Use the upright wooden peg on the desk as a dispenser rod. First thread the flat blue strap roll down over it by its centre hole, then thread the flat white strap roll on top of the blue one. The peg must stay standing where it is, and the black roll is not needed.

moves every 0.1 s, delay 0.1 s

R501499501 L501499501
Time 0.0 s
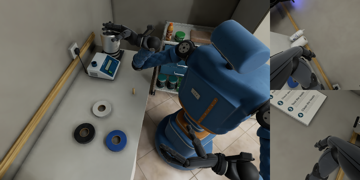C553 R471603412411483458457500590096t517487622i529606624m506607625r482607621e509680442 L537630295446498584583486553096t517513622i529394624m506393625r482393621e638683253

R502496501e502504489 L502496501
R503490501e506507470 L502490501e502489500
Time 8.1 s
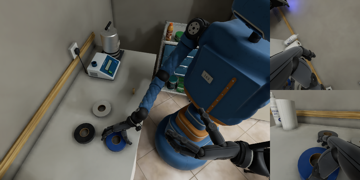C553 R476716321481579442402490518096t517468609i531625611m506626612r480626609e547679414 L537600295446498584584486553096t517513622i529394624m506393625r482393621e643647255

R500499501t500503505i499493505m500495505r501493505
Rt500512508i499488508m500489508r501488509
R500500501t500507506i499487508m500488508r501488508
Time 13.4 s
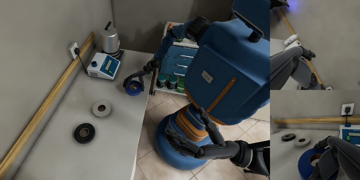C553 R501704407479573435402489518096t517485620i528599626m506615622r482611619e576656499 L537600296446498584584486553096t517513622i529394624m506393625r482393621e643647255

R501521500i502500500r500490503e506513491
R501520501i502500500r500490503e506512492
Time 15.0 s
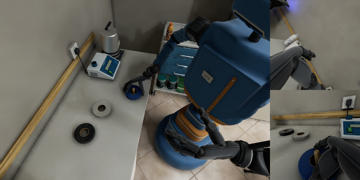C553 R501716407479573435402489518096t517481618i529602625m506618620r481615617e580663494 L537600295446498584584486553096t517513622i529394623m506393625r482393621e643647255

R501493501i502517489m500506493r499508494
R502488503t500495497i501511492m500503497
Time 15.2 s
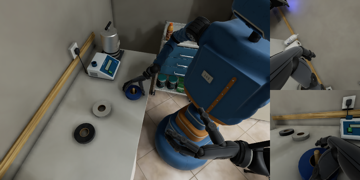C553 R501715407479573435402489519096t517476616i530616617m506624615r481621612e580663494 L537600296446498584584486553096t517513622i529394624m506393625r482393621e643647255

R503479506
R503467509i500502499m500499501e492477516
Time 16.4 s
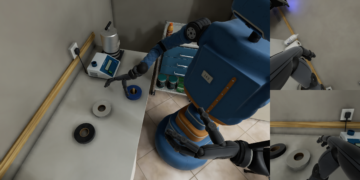C553 R471696393467578446409490541096t516469612i531623612m506624614r480624610e553669478 L537600296446498584583486553096t517513622i529394624m506393625r482393621e643647255

R465510475502508499500e479513451
R474508480501505500500e484507462
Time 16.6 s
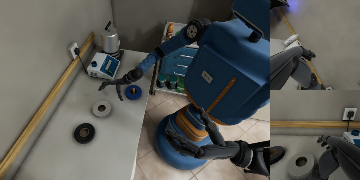C553 R462698387465579450412490547096t516469612i531623612m506624614r480624610e548673466 L537600295446498584583486553096t517513622i529394624m506393625r482393621e643647255

R484505488501503500500
R493502496
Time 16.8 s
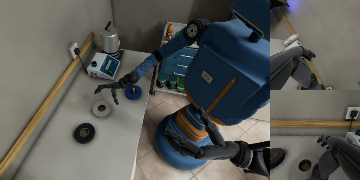C553 R456700383463580452414490550096t516469612i531623612m506624614r480624610e543675456 L537600295446498584584486553096t517513622i529394623m506393625r482393621e643647255

hold
R501499501
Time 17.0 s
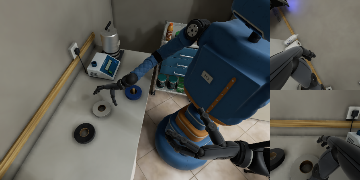C553 R455700382463580452414490550096t516469612i531623612m506624614r480624610e543675455 L537600295446498584584486553096t517513622i529394624m506393625r482393621e643647255

hold
R500502499t500499498i500502499m500502498r500502498
R497509495
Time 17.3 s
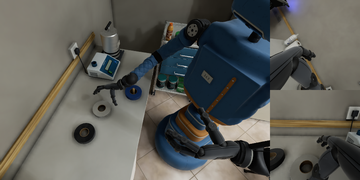C553 R455700382463580452414490550096t516469612i531623612m506624614r480624610e543675455 L537600295446498584584486553096t517513622i529394624m506393625r482393621e643647255

R493516490
R490522486i500501499
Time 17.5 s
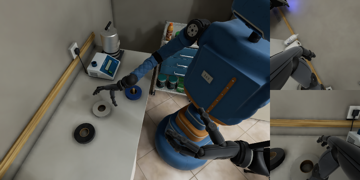C553 R455702381463580452414490550096t516468610i531624612m506625612r480625609e543676454 L537600295446498584584486553096t517513622i529394624m506393625r482393621e643647255

R489523486
R492518488
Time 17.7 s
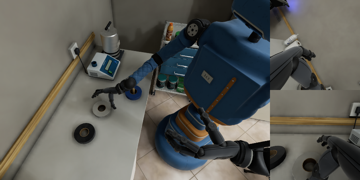C553 R452707378463580452414490550096t516468610i531625611m506626612r480626608e542677449 L537600295446498584584486553096t517513622i529394624m506393625r482393621e643647255

R495513491
R496510494
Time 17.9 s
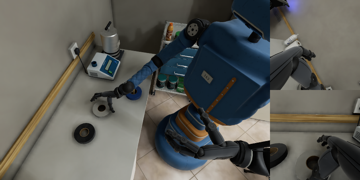C553 R450712375463580452414490550096t516468610i531625611m506626612r480626608e542677445 L537600295446498584584486553096t517513622i529394624m506393625r482393621e643647255

R497507496
R499503498
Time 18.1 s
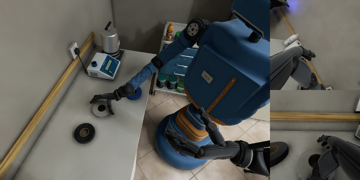C553 R449715374463580452414490550096t516468610i531625611m506626612r480626608e542677442 L537600295446498584584486553096t517513622i529394624m506393625r482393621e643647255

hold
hold
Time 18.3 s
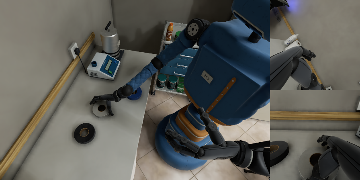C553 R448716373463580452414490550096t516468610i531625611m506626612r480626608e542678441 L537600295446498584584486553096t517513622i529394624m506393625r482393621e643647255

hold
hold
R500499501
hold
R500498501
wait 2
Rt501501502i500498502m500498502r500499501
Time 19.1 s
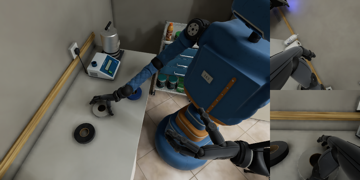C553 R448716373463580452414490550096t516468610i531625611m506626612r480626608e541677441 L537600295446498584584486553096t517513622i529394624m506393625r482393621e643647255

R501500501t501506506i499493506m500493506r501494505
Rt501513509i499488509m500488509r501489509
R501500500t500512507i498486509m500487508r501488508
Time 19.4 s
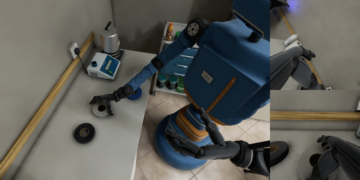C553 R448716373463580452414490550096t517469612i531623613m506624614r480624609e542677441 L537600295446498584584486553096t517513622i529394624m506393625r482393621e643647255

Rt500504502i498485508m500487507r501488508
Rt499495497i500496502m500499500r501493504
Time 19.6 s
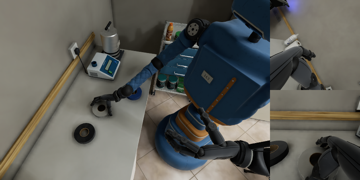C553 R448716373463580452414490550096t517476617i530615619m506617620r481617616e542678441 L537600295446498584584486553096t517513622i529394624m506393625r482393621e643647255

Rt499500500i500499500m500498499r500498501
Rt499507503i500499499m500498499r500497501
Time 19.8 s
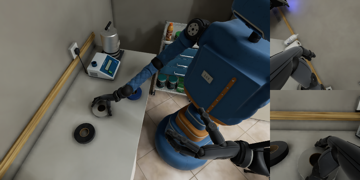C553 R448716373463580452414490550096t517475616i529608622m506615621r482611619e542677441 L537600295446498584584486553096t517513622i529394624m506393625r482393621e643647255

Rt499508503i500496500m500497500r500497501
R501498501t500508503i500494502m500494502r500498501
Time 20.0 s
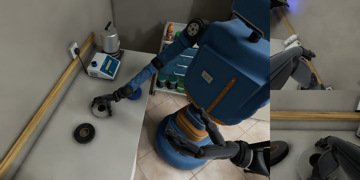C553 R448716373463580453414489550096t517477617i529609621m506614620r482612619e542677441 L537600295446498584584486553096t517513622i529394624m506393625r482393621e643647255

Rt500510504i500493504m500491504r500497501
R500496501t500510503i500493504r500497501
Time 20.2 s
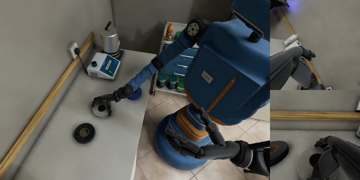C553 R448716373463580453414489550096t516481619i529606622m506613620r482611619e542678441 L537600295446498584584486553096t517513622i529394624m506393625r482393621e643647255

R501490501t500515504i499490504m500488505e496497502
R501482501499501500500i500492502e495496503
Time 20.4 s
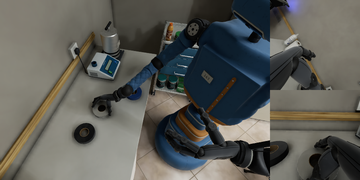C553 R448716373463580452414490550096t517482619i529603624m506613622r482610619e542677441 L537600295446498584584486553096t517513622i529394623m506393625r482393621e643647255

R503470502499504501500i500496501m500487503r500497501e496497502
R507462506500507501500i501500500m500485502r500495502
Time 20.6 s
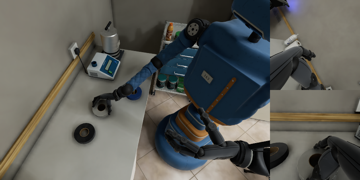C553 R448712373463580452414490550096t517485620i528598626m506613623r482611619e541677442 L537600295446498584584486553096t517513622i529394623m506393625r482393621e643647255

R516461515500509501500i501503499r500494502
R526465524499510501500
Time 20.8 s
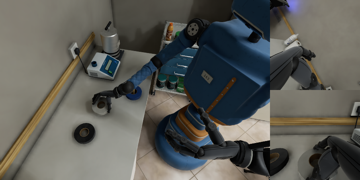C553 R449704375459579454417489555096t517485620i528596627m506614623r482611619e541677443 L537600295446498584584486553096t517513622i529394624m506393625r482393621e643647255

R533474532499511501500e516505521
R536483535499511501500e519505524
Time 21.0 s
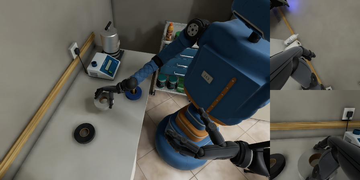C553 R457695381454578458423489563096t518485621i528596626m506614623r482611619e545678449 L537600295446498584584486553096t517513622i529394624m506393625r482393621e643647255

R536489536499511501500e522506524
R536494535499510500500t497512502i501503499m500486502r500493502e524506521
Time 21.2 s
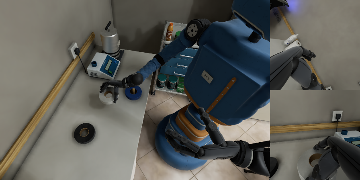C553 R462693388451578460427489568096t518485621i528596626m506614623r482611619e548679452 L537600295446498584584486553096t517513622i529394623m506393625r482393621e643647255

R528496528500508500500e520504517
R520497519500506501500i502503499e513501511
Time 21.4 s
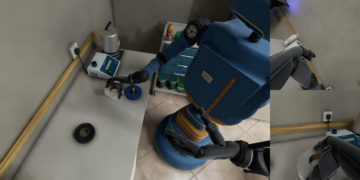C553 R470691395448577463433490573096t518486621i528596626m506614623r482611619e553680458 L537600295446498584584486553096t517513622i529394624m506393625r482393621e643647255

R511499510t497511502i502503499r500492502e507501505
Ri502503499
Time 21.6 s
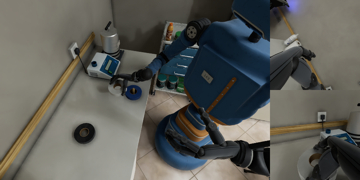C553 R475691400446577466436489576096t517486621i528596626m506614623r482611619e556680461 L537600295446498584584486553096t517513622i529394624m506393625r482393621e643647255

Ri502503499
R500498501i502504499m500484503
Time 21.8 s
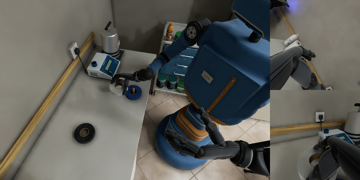C553 R475691400446577466437489577096t517486621i528596626m506614623r482611619e557681461 L537600295446498584584486553096t517513622i529394624m506393625r482393621e643647255

R503498502t497511502i502504499
R512499504i502503499m500485503
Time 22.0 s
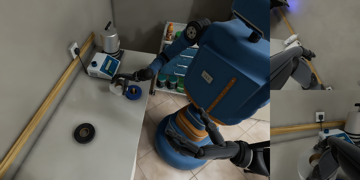C553 R475691400446577466437489577096t517486621i528597626m506614623r482611619e557681461 L537600295446498584584486553096t517513622i529394624m506393625r482393621e643647255

R522500507499500501500i502502499
R533501512499500502500i502501499e523499519
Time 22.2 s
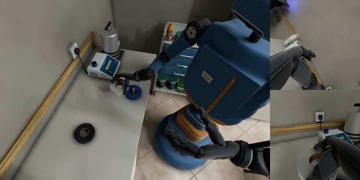C553 R477691401446577466437489577096t517486621i528598626m506614623r482611619e559681462 L537600295446498584584486553096t517513622i529394624m506393625r482393621e643647255

R540501514499500502500i502502499e527497523
R537502512499500502500i502503499r500491503e526497519
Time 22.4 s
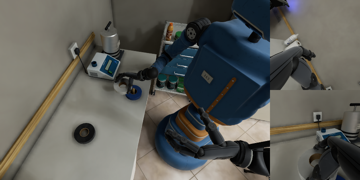C553 R484691403445576465437489577096t517486621i528597626m506614623r482611619e564681466 L537600295446498584584486553096t517513622i529394623m506393625r482393621e643647255

R529504509i502503499r500491503e521497514
R521507506499500501500i502503499r500491503e517498511
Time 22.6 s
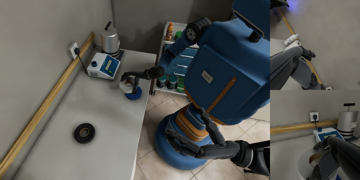C553 R494692406443574465437488577096t517486621i528597626m506614623r482611619e572679473 L537600296446498584584486553096t517513622i529394624m506393625r482393621e643647255

R515512505t497511502i502503499r500490503e514498508
R510516503i502503499r500490503e510499504
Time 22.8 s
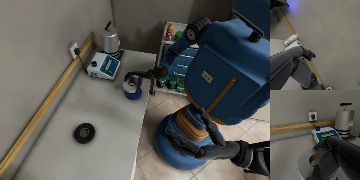C553 R497694407443574464437489577096t517486620i528597626m506614623r482611619e574679474 L537600295446498584584486553096t517513622i529394624m506393625r482393621e643647255

R505518502i502503499r500490503e507500502
R502520501i502503499r500490503e505501500
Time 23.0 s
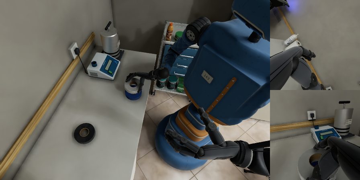C553 R500697408443574464437488577096t516486620i528597626m506614623r482611619e577679475 L537600295446498584584486553096t517513622i529394624m506393625r482393621e643647255

R501520501i502503499r500490503e504501499
R501518501i502503499r500490503e503501498
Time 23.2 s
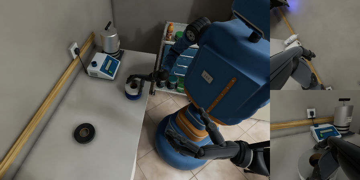C553 R500703408443574464437489577096t516486620i528597626m506614623r482611619e579679475 L537600295446498584584486553096t517513622i529394623m506393625r482393621e643647255

R501515500i502503499r500490503e503501498
R501508500i502503499r500490503
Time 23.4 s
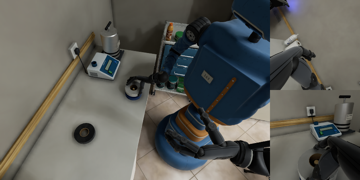C553 R500707408443574464437489577096t516486620i528597626m506614623r482611619e579679475 L537600295446498584584486553096t517513622i529394624m506393625r482393621e643647255

Ri502503499r500490503
Ri502503499r500490503
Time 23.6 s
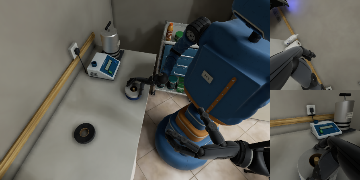C553 R500709408443574464437489577096t516486620i528597626m506614623r482611619e580679475 L537600295446498584584486553096t517513622i529394624m506393625r482393621e643647255

Ri502503499r500490503
Rt498509502i501502499m500489502r500492502
R500499501t499503501i501501500m500496501r500497501
R500500501t500499500m500501500r500501500
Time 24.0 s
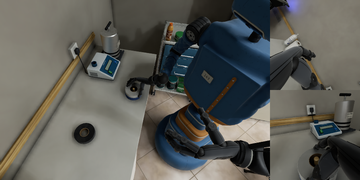C553 R500709408443574464437489577096t516485620i528596626m506614623r482611619e580679475 L537600295446498584584486553096t517513622i529394624m506393625r482393621e643647255

Rt500499499i500502499m500502499r500502499
R501498501t500499499i500502500r500502499
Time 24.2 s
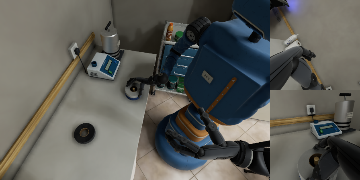C553 R500709408443574464437488577096t516484620i528597626m506615623r482612619e580679475 L537600295446498584584486553096t517513622i529394624m506393625r482393621e643647255

Rt500498498i500503499m500502498r500502498
R501498501t500494497i501510496m500504496r499505496
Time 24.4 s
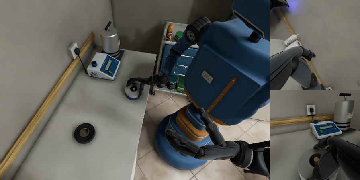C553 R500709408443574464437488577096t516483619i528597626m506616622r481613618e580679475 L537600295446498584584486553096t517513622i529394624m506393625r482393621e643647255

R501497500t500488495i502518491m500508493r499509493
R501496500t501489494i502520489m500507493
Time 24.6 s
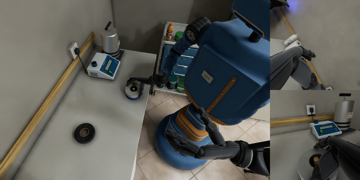C553 R500709408443574464437489577096t516480617i529602624m506618620r481616616e580679475 L537600295446498584584486553096t517513622i529394624m506393625r482393621e643647255

R502492501t501493497i502516491r499506495
R502487502t501497498i501509494
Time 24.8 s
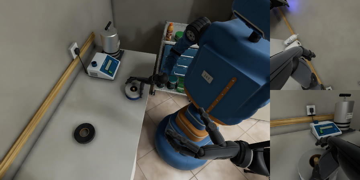C553 R500707408443574464437489577096t517470613i530618616m506624614r480622611e580679475 L537600295446498584584486553096t517513622i529394624m506393625r482393621e643647255

R502478502
R501468502e491498501
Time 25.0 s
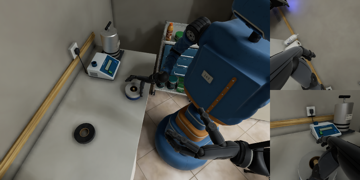C553 R500704409443574464437489577096t517470613i531621614m506624614r480623610e580679475 L537600295446498584584486553096t517513622i529394623m506393625r482393621e643647255

R496460500e483500498
R489456498e477502491
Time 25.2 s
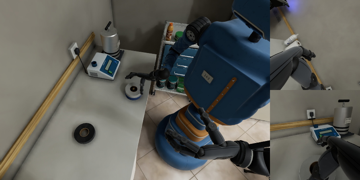C553 R500697409443574464437489577096t517470613i531622613m506624614r480623610e578678476 L537600295446498584584486553096t517513622i529394624m506393625r482393621e643647255

R484457496m500499500e472503485
R482460495e470503482
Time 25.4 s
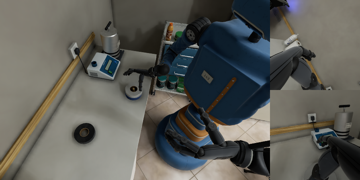C553 R497687408443574464437489577096t517469613i531622613m506624614r480623610e573679474 L537600295446498584584486553096t517513622i529394624m506393625r482393621e643647255

R485469495e474502484
R490479497
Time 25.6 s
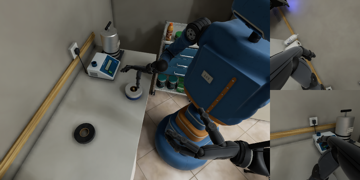C553 R493679407443574464437489577096t517469613i531622613m506623614r480623610e567679471 L537600295446498584584486553096t517513622i529394624m506393625r482393621e643647255

R495489499
hold
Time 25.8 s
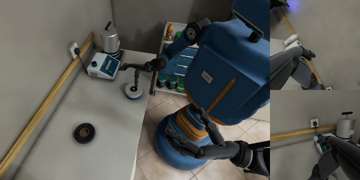C553 R491675406443574464437489577096t517469613i531622613m506623614r480623610e563679468 L537600295446498584584486553096t517513622i529394624m506393625r482393621e643647255

hold
R501499501
